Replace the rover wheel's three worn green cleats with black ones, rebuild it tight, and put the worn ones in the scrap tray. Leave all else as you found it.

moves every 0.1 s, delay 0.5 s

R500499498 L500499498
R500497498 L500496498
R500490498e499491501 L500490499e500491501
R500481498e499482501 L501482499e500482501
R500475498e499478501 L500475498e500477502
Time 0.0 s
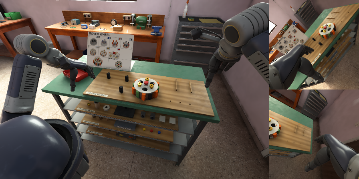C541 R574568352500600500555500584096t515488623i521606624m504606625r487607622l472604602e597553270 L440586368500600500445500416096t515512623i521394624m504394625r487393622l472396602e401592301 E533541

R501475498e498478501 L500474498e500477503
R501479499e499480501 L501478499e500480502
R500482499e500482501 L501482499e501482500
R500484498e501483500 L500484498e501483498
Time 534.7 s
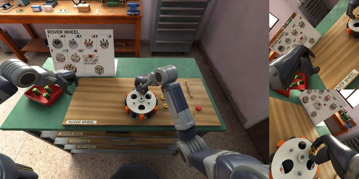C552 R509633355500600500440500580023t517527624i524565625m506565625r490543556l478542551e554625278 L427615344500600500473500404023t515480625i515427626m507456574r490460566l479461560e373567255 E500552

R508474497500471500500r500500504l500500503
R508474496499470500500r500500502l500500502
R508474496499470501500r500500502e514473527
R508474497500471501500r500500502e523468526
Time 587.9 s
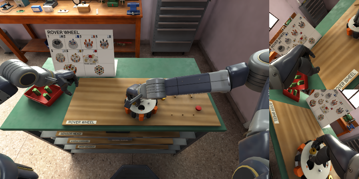C552 R499634338501600499434502575028t515524624i523567625m507568625r490542558l478540553e589553311 L426615344500600500473500404023t515480625i515427626m507456574r490460566l479461560e373567255 E500552

R501500498500473500500r500500502l500500501e518559493
R501500498500469501500e508562493
R501499499500467501500r500499501e494557496
R501499499500460499500l501499501e479545503
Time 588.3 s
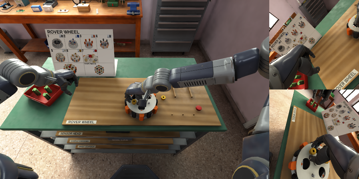C552 R499634338501600500411501546029t515524624i523569626m507569625r490541563l478540557e588542310 L427615344500600500473500404023t515480625i515427626m507456574r490460566l479461560e373567255 E500552

R501501499500450499500
R500501499500444500500
R500499499501443500500t500501500i500498500m500499500e446490524
R500499499501442499500t500505500i500494500m500495500
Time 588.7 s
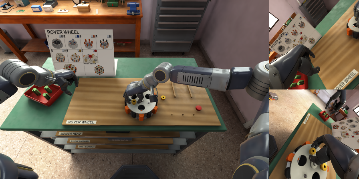C552 R499634338500600500400500509029t515524624i523569626m507569625r490541565l478540559e593565307 L426615344500600500473500404023t515480625i515427626m506456574r490460566l479461560e373567255 E500552

R500499499501442499500
R500499499501456499500t500505500i500494500m500495500e453487509
R501498500501478499500t500502500i500498500m499500500
R502499500501508499500t501511497i500495498m499497498r500500498l500501499
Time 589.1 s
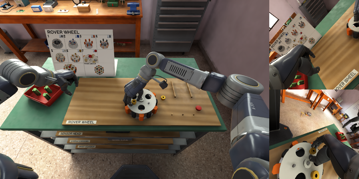C552 R499634338500600500419500441029t515525624i523569626m507569625r490540566l479539560e580578312 L427615344500600500473500404023t515480625i515427626m507456574r490460566l479461560e373567255 E500552

R502500500501538499500t501517495i499491497m499494497r500500497l501500497e534508495
R502499500500554500500t501512496i499493497m500496498l501500497
R502499499500558500500t503513496i498492497m500495498r500500497l501500497e556511483
R501499499501559500500t504515496i498491497m500494498r500500497l500500497
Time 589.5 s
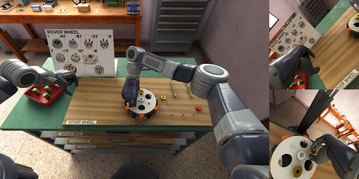C552 R499634338499600500485500401022t515527625i523564626m507564625r490540566l479539560e558573318 L427615344500600500473500404023t515480625i515427626m506456574r490460566l479461560e374567255 E500552

R501499499501558500500t505517495i498489497m500492498e550503477
R501498499500552501500t505520493i498487496m500491497r500500497l500500498
R501498499500544501500t504520493l500501498e528490486
R501498499500539500500r500501497l500501498
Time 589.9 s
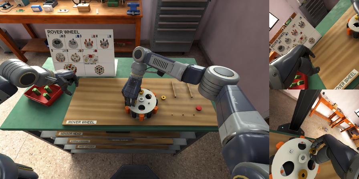C552 R499634338500600500445500417018t513530624i524563626m506563624r490540563l479539557e570575316 L427615344500600500473500404023t515480625i515427626m507456574r490460566l479461560e374567255 E500552

R500499498501537500500l500501498
R500499498501536500500e507493497
R501499498500535500500m499493497r500501499l500501499
R500499498500535500500
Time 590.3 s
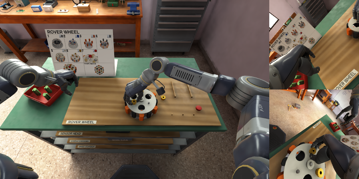C552 R499634339501600500401501486018t515530624i524564625m506562625r490540560l479539554e590577307 L427615344500600500473500404023t515480625i515427626m507456574r490460566l479461560e373567255 E500552

R500499498501538500500
R500499499501542500500r499501499l500501499
R500499499501547500500e470523511
R500499499500553500500
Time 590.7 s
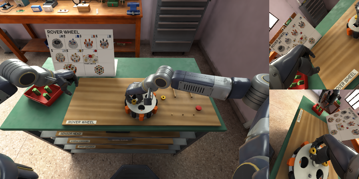C552 R499634338501600499409501542018t515530624i524563625m506562624r490541557l478540552e596571304 L427615344500600500473500404023t515480625i515427626m507456574r490460566l479461560e373567255 E500552

R499498500500557499500e445520517
R499498500500559499500
R500498500501549499500t503513497i499493498m500496499r500501500e449513508
R500498499501524499500t501503500i500499500m500499500r500501500
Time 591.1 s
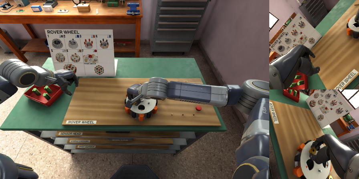C552 R499634338500600499447501585017t515530624i523563625m505562624r490542557l478541551e592579305 L427615344500600500473500404023t515480625i515427626m507456574r490460566l479461560e373567255 E500552

R500498500500495499500t501499500i500502500m500501500r500499500
R501499500500467499500t501498500i500503500m500503500r500499500e530489498
R501499500500449500500t501498500i500504500m500504500
R501499499500442500500t500498499i500504500m500504500e556480487
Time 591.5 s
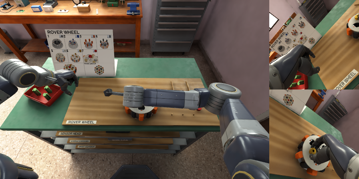C552 R499634338499600499528502596018t514529624i523563625m505561624r490542556l478542551e571589311 L427615344500600500473500404023t515480625i515427626m507456574r490460566l479461560e373567255 E500552

R501500498500443500500m500502500
R502500498500449500500t500499499e540475487
R501500498500453500500i500501500m500501500r500499502l500499502e528465494
R501499499500458501500r500499506l500499503
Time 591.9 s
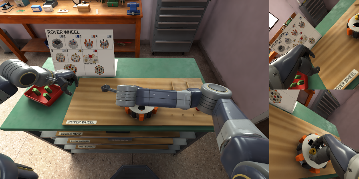C552 R499634339500600500527501596022t514527625i523564625m505563625r490542556l478542551e571588311 L427615344500600500473500404023t515480625i515427626m507456574r490460566l479461560e374567255 E500552

R501498500500464501500t500500501m501502501l501498506
R501498500500467501500l501499503
R501499500500467501500r500500502
R500499500500466501500r500500502l501499503
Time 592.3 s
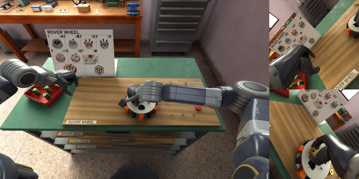C552 R499634338501600499448501585028t515525624i523568625m505567625r490542556l478542551e591578306 L427615344500600500473500404023t515480625i515427626m506456574r490460566l479461560e373567255 E500552

R500499499500465501500r500500502e488526502
R500499499500464501500r500500502e481537502
R500500499500457500500r500500502l500500502e470532508
R501501499500448499500
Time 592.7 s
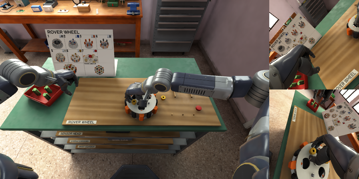C552 R499634338501600500410501543030t515524624i523569625m506569625r490541562l478540556e596568305 L427615344500600500473500404023t515480625i515427626m507456574r490460566l479461560e373567255 E500552

R501500498500443499500
R500499499500442500500t500503500i500497500m500497500e445482525
R500499499500441500500t500505500i500495500m500494500e440477522
R501499500501443500500t500505500i500495500
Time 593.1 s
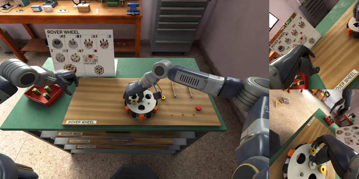C552 R499634339500600500400500492029t515524625i523569625m506569626r490540564l479539558e592578306 L427615344500600500473500404023t515480625i515427626m507456574r490460566l479461560e373567255 E500552

R501498499501462500500t500505500i500494500m500495500
R501498499501485499500t501506498i500497499m500497498
R502499500t501515495i499493497m500494497r500500497l500500498
Rt501519494i499492497m500493497l501500497
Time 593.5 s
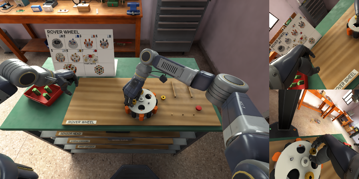C552 R499634338500600500439500421028t515525625i523568626m506568626r490540566l479539560e572578314 L427615344500600500473500404023t515480625i515427626m507456574r490460566l479461560e373566255 E500552

Rt501517495r500500497
Rt501518494i499491497m500492496r500500497l501501497
R502499499500501499500t502521493i498489497m499490496
R502499499501520500500r500500497l500500498e518501499
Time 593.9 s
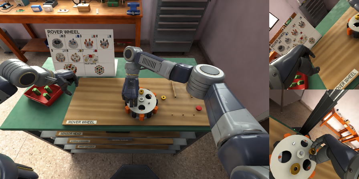C552 R499634338499600500491500400020t515528625i524564626m506563625r490540566l479539560e556574318 L427615344500600500473500404023t515480625i515427626m507456574r490460566l479461560e374567255 E500552

R502499499501544500500r500500497l500500498
R502499499500556500500t502520493m500491496l500500498e555513486
R502499499500558501500r500501497l500501498
R501499499500558501500e553511477
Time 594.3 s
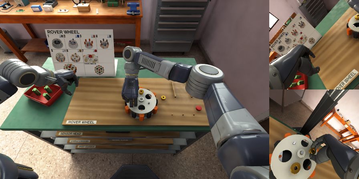C552 R499634338500600500491500400018t515530624i524564625m506563625r490540562l479539556e556574318 L427615344500600500473500404023t515480625i515427626m506456574r490460566l479461560e374567255 E500552

R501499499500557500500
R501499499501552500500t504520493i498489496r500501499l500501499e537498480
R500499499501545501500
R500499499501540501500
